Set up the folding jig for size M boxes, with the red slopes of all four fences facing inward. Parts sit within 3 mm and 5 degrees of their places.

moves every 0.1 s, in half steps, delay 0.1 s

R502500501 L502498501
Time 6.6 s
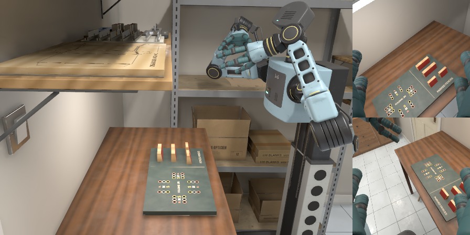C520 R562538570473543414408516536112t519434631i519566631m481566631r481434631e554574658 L546541507421545541556526579112t519566631i519434631m481434631r481566631e610575441

B501504503
B505514510
B510527518
B514539526
B517549533
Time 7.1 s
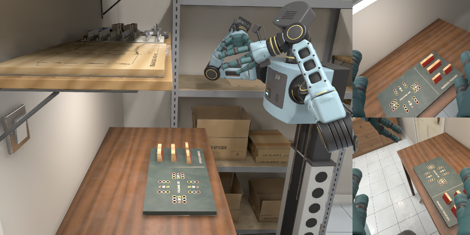C520 R560538557478543412406516532112t519434631i519566631m481566631r481434631e547574643 L547540494419546537552527581112t519566631i519434631m481434631r481566631e613575429

B518554536
L505502496 B518554536
B517549534
B515542529
B511531522
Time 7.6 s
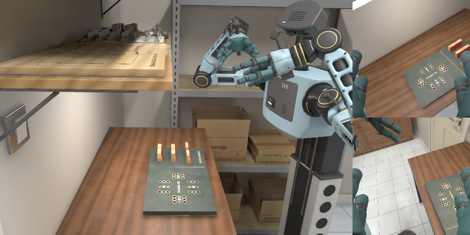C520 R556538519488544411403516520112t519434631i519566631m481566631r481434631e534574609 L550541455415545528542526587112t519566631i519434631m481434631r481566631e623575403

B506518513
hold
hold
hold
hold
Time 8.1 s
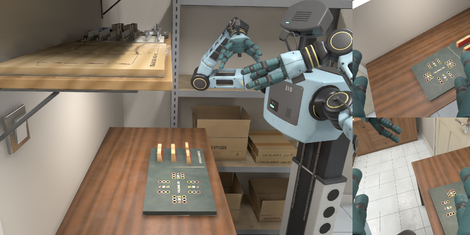C520 R556538512491543410403516517112t519434631i519566631m481566631r481434631e530574596 L553541448414545524539527588112t519566631i519434631m481434631r481566631e628574394

hold
hold
hold
hold
hold
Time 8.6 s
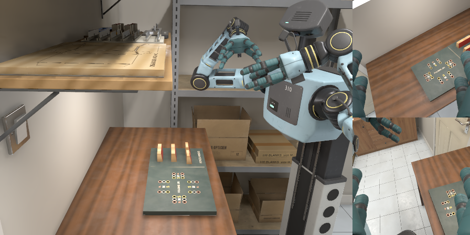C520 R555538510491543410403516517112t519434631i519566631m481566631r481434631e530574596 L552541446414545525539526588112t519566631i519434631m481434631r481566631e628575394

hold
hold
hold
R501502502t500509500i500491500m500491500r500509500
R495504506t500512500i500488500m500488500r500512500
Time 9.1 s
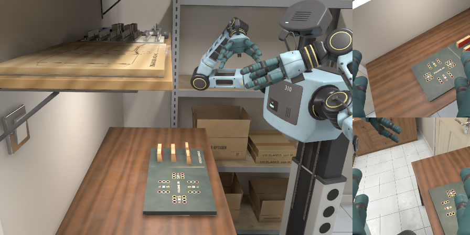C520 R555538511491543410403516517112t519434631i519565631m481565631r481435631e530574596 L552541447414545525539526588112t519566631i519434631m481434631r481566631e628575394

R485514513502498501500t500511500i500489500m500489500r500511500
R472524519t500511499i500490499m500490499r500510499
R458538527505498503500t500511500i500489500m500489500r500511500
R449548532507496502500t500511500i500489500m500489500r500511500
R442556536507496504500t500512500i500488500m500488500r500512500
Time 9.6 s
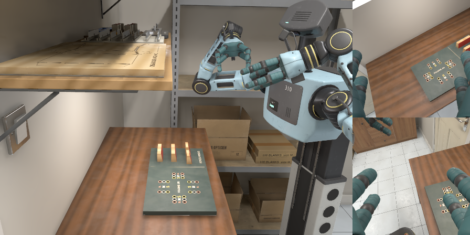C520 R548544515493545411402514515075t519455631i519547631m481547631r481453631e533583601 L552541447414545525539526588112t519566631i519434631m481434631r481566631e628575394

R438560538509494503500t500512500i500489500m500489500r500511500
R438564538509494503500t500511500i500489500m500489500r500511500
R438568536511494503500t500505500i500490500m500490500r500510500
R438570536510494505500t500504500i500495500m500495500r500505500
R436572536512496505500e539544519
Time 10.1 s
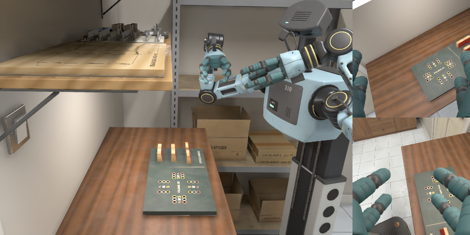C520 R535558522496551414401511511049t519468631i519533631m481533631r481467631e541594608 L552541447414545525539526588112t519566631i519434631m481434631r481566631e628575394

R436574538512496505500t500507498i500492498m500492498r500508498
R438576536512494505500t500501500i500499500m500499500r500501500
R438578536512494505500t500499500i500499500m500499500r500501500
R438580536512494505500
R438582538512494505500
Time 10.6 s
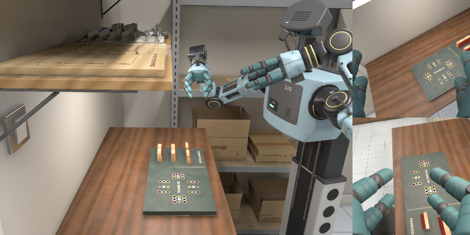C520 R519577531499558418400507507043t519471631i519530631m481530631r481470631e551604613 L552541447414545525539526588112t519566631i519434631m481434631r481566631e628575394

R436584538512494505500
R436588536512494505500
R438590536512494505500
R438592536510496505500
R438594536509496503500
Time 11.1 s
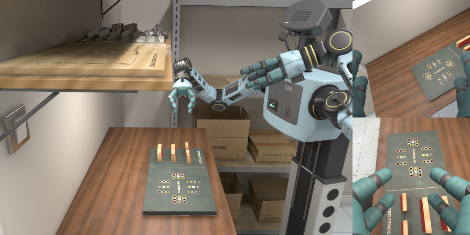C520 R505595538501563423400504502043t519470631i519530631m481530631r481470631e555607614 L552541447414545525539526588112t519566631i519434631m481434631r481566631e628575394

R438598536509496503500
R438598536509496503500
R438600536510496505500
R439598533510496505500
R448586528
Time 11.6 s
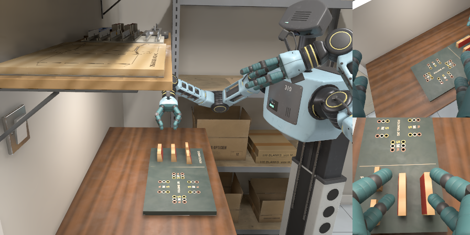C520 R489620547503569427400501497043t519470631i519530631m481530631r481470631e555608613 L552541447414545525539526588112t519566631i519434631m481434631r481566631e628575394

R459570523505498503500
R473544514
R486524508503500503500
hold
hold
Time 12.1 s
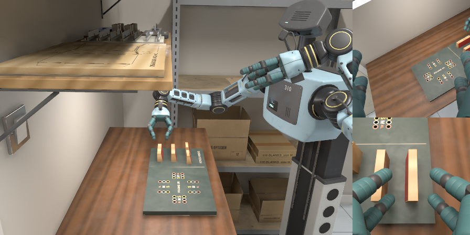C520 R483631551503570429400500496043t519470631i519530631m481530631r481470631e554609610 L552541447414545525539526588112t519566631i519434631m481434631r481566631e628575394

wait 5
R502498501
hold
R502498501
hold
hold
R502504499t500505500i500495500m500495500r500505500
R501510498
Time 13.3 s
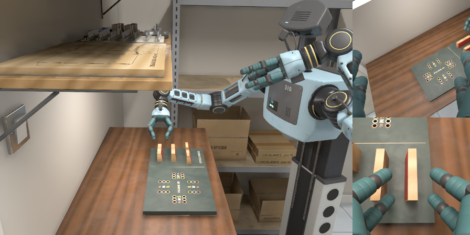C520 R483631551502571429400500496043t519470631i519530631m481530631r481470631e554609610 L552541447414545525539526588112t519566631i519434631m481434631r481566631e628575394

R503528495t500505500i500495500m500495500r500505500
R503546491t500504500i500493499m500493499r500507499
R503558489t500501500i500499500m500499500r500501500
R501558489500502500500t500505499i500492498m500492498r500508498
R502544491t500504500i500496500m500496500r500504500
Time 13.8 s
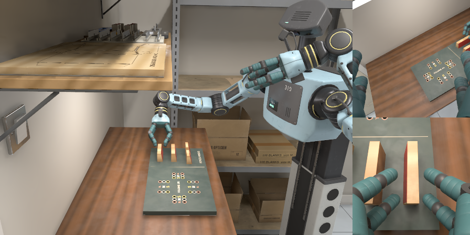C520 R483639549503571429400500496030t519477631i519523631m481523631r481477631e555611609 L552541447414545525539526588112t519566631i519434631m481434631r481566631e628575394

R503528495t500504500
Rt500504501i500497501m500497501r500503501
Rt500504501i500496501m500496501r500504501
Rt500504500i500496500m500496500r500504500
Rt500506500i500500499m500501500r500499500
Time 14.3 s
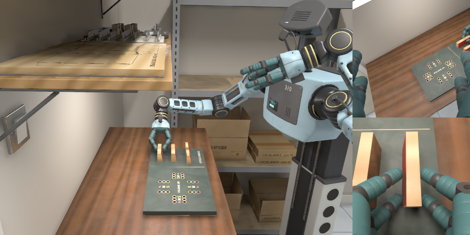C520 R483644548502571429400500497017t519484631i519517631m481517632r481482632e556613607 L552541447414545525539526588112t519566631i519434631m481434631r481566631e628575394

Rt500506500i500501500
Rt500505500i500501500
Rt500504498i500490497m500490497r500510497
Rt500509495i500480492m500480493r500519493
Rt500515492i500471486m500473487r500527488
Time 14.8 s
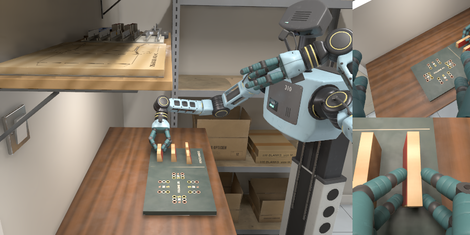C520 R483644548502571429400500497012t519488631i519516631m481516631r481483631e556613607 L552541447414545525539526588112t519566631i519434631m481434631r481566631e628575394

Ri500474487
R502494499m500475488
R502484499
R502462501
R502442499
